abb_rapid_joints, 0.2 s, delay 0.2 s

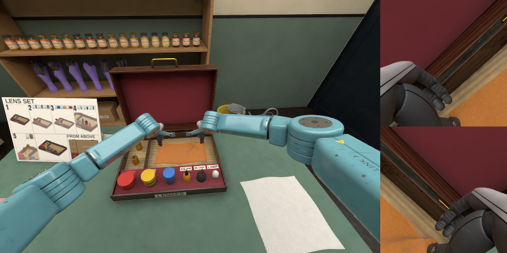R joints 80 17 -100 66 -134 52 -110, 627 -104 61, 1 0 -100, 100 0 1, 22, tips 15 28 125, 21 65 125, 4 66 125. L joints 61 13 -63 64 26 -64 50, 626 94 61, 0 0 -100, -100 0 0, 23, tips 15 -28 124, 21 -65 125, 4 -66 125. Torso joints 372. Base. Head -5 42. Camera 130 -7 595, 74 -6 -67, -9 -100 0
T_ROB_R: MoveAbsJ [79.8,17.5,-100.5,65.9,-134.5,51.6,-110.3], vmax, fine, tool0;
T_ROB_R: g_MoveTo 22.2;
T_ROB_R: Set_thumb [15.0,28.0,124.6];
T_ROB_R: Set_index [21.1,64.9,125.1];
T_ROB_R: Set_middle [3.8,65.7,125.2];
T_ROB_L: MoveAbsJ [60.6,13.0,-63.4,64.1,25.7,-63.8,49.5], vmax, fine, tool0;
T_ROB_L: g_MoveTo 22.7;
T_ROB_L: Set_thumb [15.2,-27.9,124.2];
T_ROB_L: Set_index [21.1,-65.4,125.1];
T_ROB_L: Set_middle [4.3,-65.7,124.8];
Set_torso [372.1];
Set_base [0.0,0.0,0.0];
Set_head [-4.9,42.0];

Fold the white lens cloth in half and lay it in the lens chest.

T_ROB_R: MoveAbsJ [81.0,18.8,-100.3,69.2,-134.2,53.5,-109.6], vmax, fine, tool0;
T_ROB_R: g_MoveTo 22.6;
T_ROB_R: Set_thumb [15.0,28.2,124.6];
T_ROB_R: Set_index [21.3,65.3,124.9];
T_ROB_R: Set_middle [3.8,65.2,125.1];
T_ROB_L: MoveAbsJ [60.8,14.1,-62.9,67.4,26.0,-66.2,49.9], vmax, fine, tool0;
T_ROB_L: g_MoveTo 22.5;
T_ROB_L: Set_thumb [15.6,-27.5,124.8];
T_ROB_L: Set_index [21.0,-66.0,125.2];
T_ROB_L: Set_middle [4.3,-65.8,124.8];
Set_head [-4.8,42.0];
